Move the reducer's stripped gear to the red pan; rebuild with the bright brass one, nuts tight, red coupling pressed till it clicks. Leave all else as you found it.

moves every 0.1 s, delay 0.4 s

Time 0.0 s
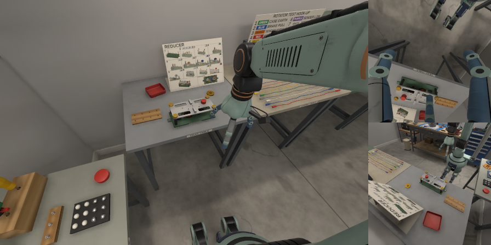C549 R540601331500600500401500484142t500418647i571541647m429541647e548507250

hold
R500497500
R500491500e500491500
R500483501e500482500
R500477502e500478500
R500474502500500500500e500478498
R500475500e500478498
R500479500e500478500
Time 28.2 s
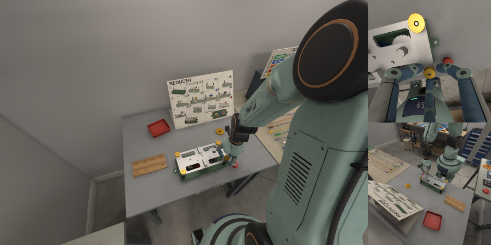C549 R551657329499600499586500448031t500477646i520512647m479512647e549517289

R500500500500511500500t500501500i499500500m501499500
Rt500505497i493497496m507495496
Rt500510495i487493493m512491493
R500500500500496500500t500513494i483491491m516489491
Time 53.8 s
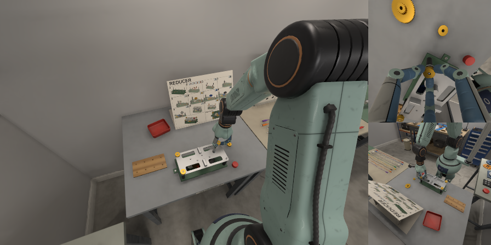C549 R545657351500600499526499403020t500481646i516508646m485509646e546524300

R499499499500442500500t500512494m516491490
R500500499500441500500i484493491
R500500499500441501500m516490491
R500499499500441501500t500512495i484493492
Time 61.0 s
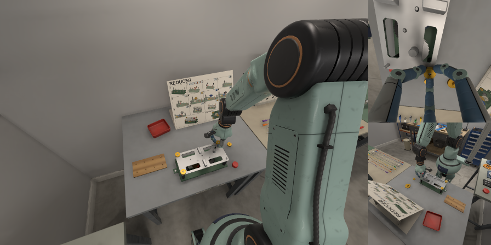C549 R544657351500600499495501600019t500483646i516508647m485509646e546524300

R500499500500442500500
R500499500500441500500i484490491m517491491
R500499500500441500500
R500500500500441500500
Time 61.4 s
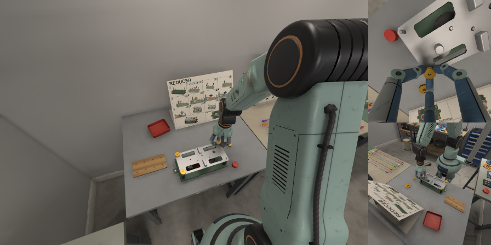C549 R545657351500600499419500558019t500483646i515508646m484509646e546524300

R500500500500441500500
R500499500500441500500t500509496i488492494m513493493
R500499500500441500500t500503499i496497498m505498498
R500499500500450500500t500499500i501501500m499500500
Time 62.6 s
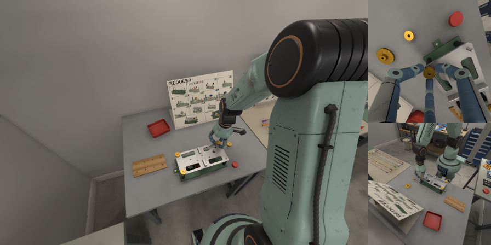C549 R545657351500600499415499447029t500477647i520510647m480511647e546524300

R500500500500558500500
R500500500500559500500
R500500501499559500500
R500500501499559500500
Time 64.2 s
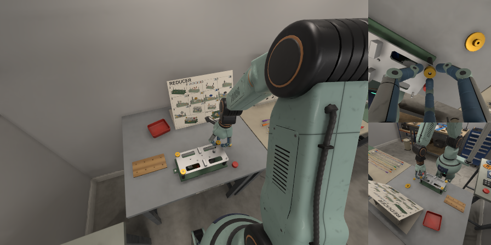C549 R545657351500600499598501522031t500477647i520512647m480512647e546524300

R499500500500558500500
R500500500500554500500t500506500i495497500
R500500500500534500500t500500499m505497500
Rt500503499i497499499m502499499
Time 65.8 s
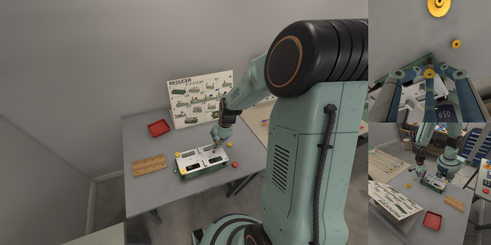C549 R545657351500600499582500443019t500482647i515509647m485509646e546524300

R500499499500441500500
R499499499500441500500
R500499499500442500500
R500499499500441500500
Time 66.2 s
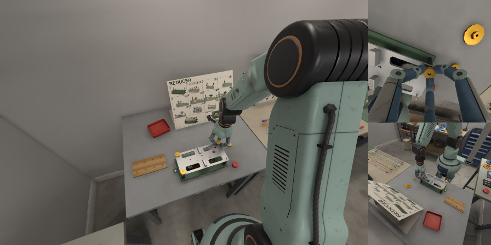C549 R545657351500600499596501528019t500482647i515509647m486509646e546524300

R500499499500441500500
R500499499500441501500
R500499499500441500500i485488491m514488491
R500499499500441500500
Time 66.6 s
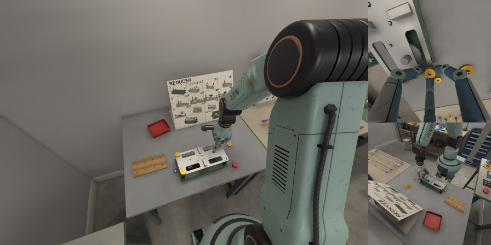C549 R545657351500600499538501592019t500482647i515509647m486509646e546524300

R500499499500442500500
R501499499500441500500
R501499499500441500500
R501499499500441500500
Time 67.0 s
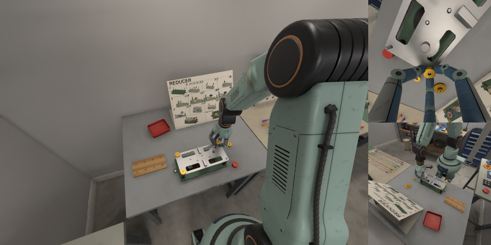C549 R544657351500600500452500588019t500482647i515509647m485509646e546524300

R501499499500442500500
R501499500500441500500i486487491
R501499500500441500500
R500499500500442500500t500511495i489490493m512492493
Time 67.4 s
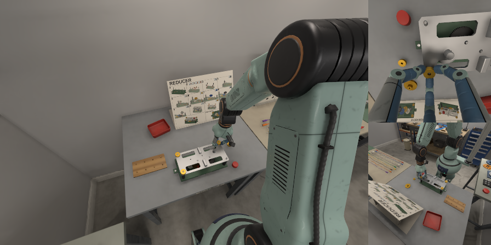C549 R544657351500600500401500517019t500482647i515509647m485509646e546524300

R500499500500442500500t500504498i496497498m504497498
R501500500500450500500t500499500i501501500m499501500
R500500500500490500500t500497500i503502500m497502500
R500500500500533500500t500495500i504502500m496502500
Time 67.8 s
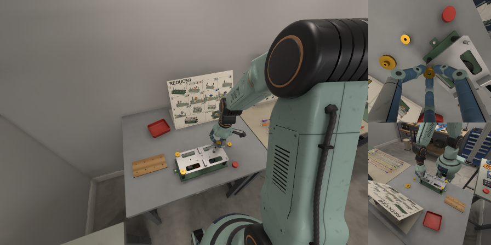C549 R545657351500600499425499433019t500482647i515509647m485508646e546524300

R500500500500552500500i504502500m496502500
R500500500500557500500i503501500
R500500500500557500500m499501500
R500500500500555500500
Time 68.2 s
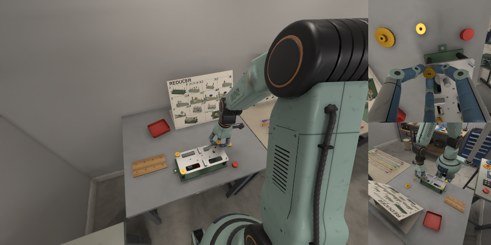C549 R544657351500600499455499410024t500479647i517510647m483510647e546524300

R500500500500556500500
R500500500500556500500
R500500500499556500500
R500500500499557500500
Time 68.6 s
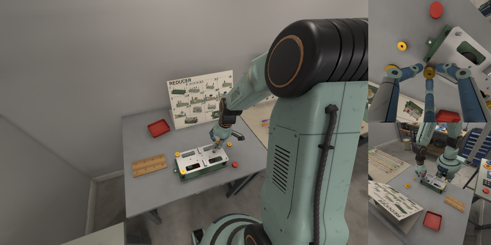C549 R545657351500600500403499475031t500476647i520512647m479512647e546524300

R500500500500557499500
R500500500500555499500
R500500500500555500500
R500500500500557500500
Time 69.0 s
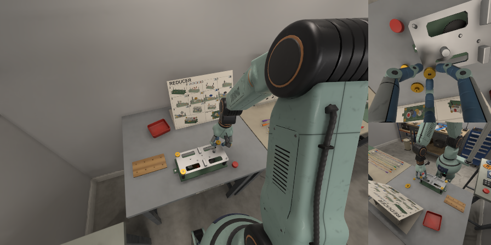C549 R545657351500600499418500557031t500476647i520512647m480512647e546524300

R500500500500556500500
R500500500500556500500t500506500i495497500m504497500
R500500500500556500500
R500500500500552500500t500506500m505498500
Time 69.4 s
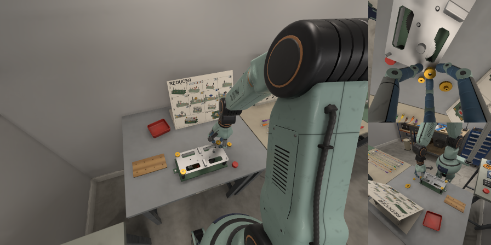C549 R545657351500600499489501599031t500476647i520512647m480512647e546524300

R500500500500532500500t500506500i499499500m505498500
R500500500500511500500t500501499m505498500
Rt500505498i494498498m504497498
Rt500509495i487494494m509493494
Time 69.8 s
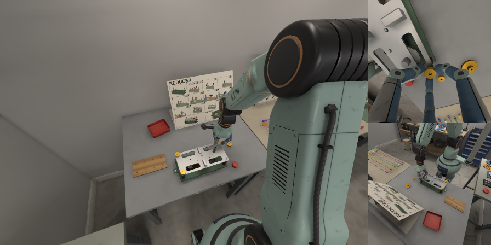C549 R544657351500600499567501574023t500481647i517510647m482510647e546524300

R500500501500496500500t500511495i485493493m511492493
R500500500500476500500
R501499500500455500500
R501499500500445500500t500511495i487492493m513495493
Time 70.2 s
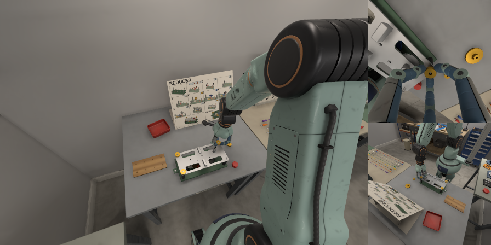C549 R544657351500600499580501560021t500482647i518509647m485509647e546524300

R500499500500444500500t500512494i486490492m515495492
R500498500500444501500t500513494i485489491m517494492
R500498500500444501500t500514494i484488491m518494491
R500498500501444500500i484488490
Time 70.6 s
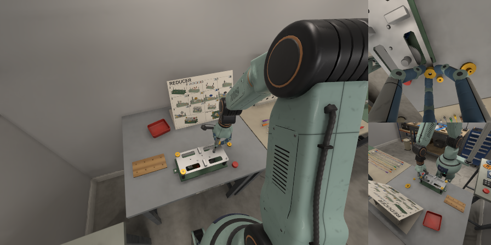C549 R545657351500600499545501589019t500483647i516510647m484507646e546524300

R500498500501444500500
R499498500500443500500
R499498500500443500500
R499498500500444500500
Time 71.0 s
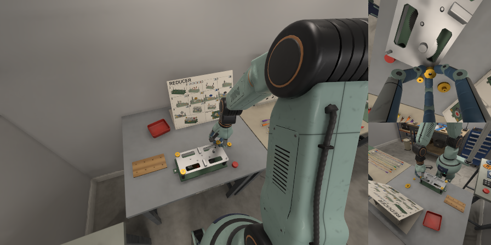C549 R545657351500600499462501593019t500483647i515510647m484507646e546524300

R499497499500444500500
R499497499500444500500i485487490m518495490
R499497499500444500500
R499497499500444500500
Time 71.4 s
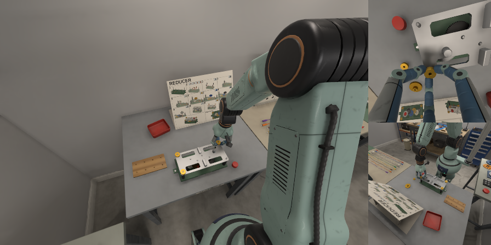C549 R545657351500600500402500521019t500483647i515510647m484507646e546524299

R499497498500444500500
R500498498500445500500i483490490m516494492
R500500498500447500500
R500500498500468500500t500514493i481493490m514492492
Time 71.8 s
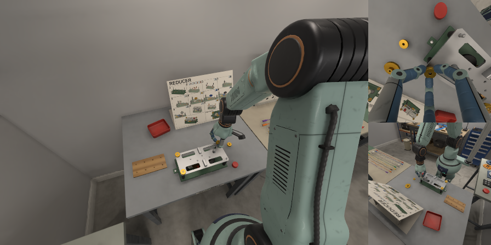C549 R545656351500600500414500449019t500483647i516508647m485508646e546523299

R500500498499489500500
Rm513491492
hold
R500499498500502500500
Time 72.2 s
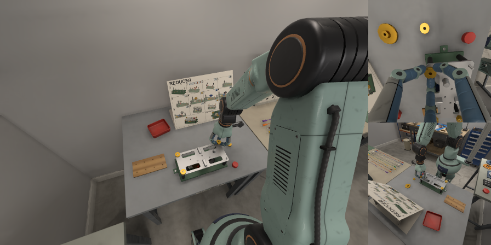C549 R544656351500600500475500403019t500483647i518506647m487510646e546523299

R499493499500506500500i481493490m514491492
R497487500500513500500
R490484502500527500500
R483485505500540500500t500511495i484494492m512492494
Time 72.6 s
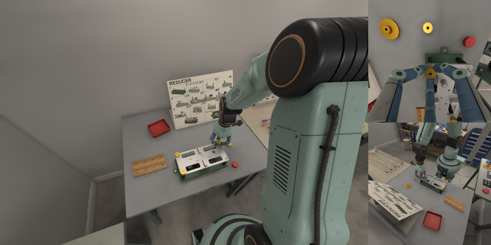C549 R544656351500600499480499402019t500483647i517507647m486510646e546523299

R477491509499546500500t500510495i486494493m511493495
R473499511499547500500t500511495i484492492m514493494
R471507511500548500500t500512494i483490491m516493492
R471513510500547500500t500513494i483489490m518492491
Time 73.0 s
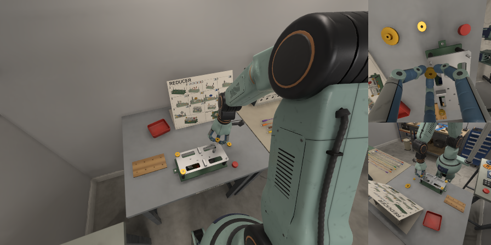C549 R541650352500600500451500413019t500484647i516509647m485509646e545521296

R472518510500547500500
R474521510500547500500
R476523509501547501500
R478525508501547501500
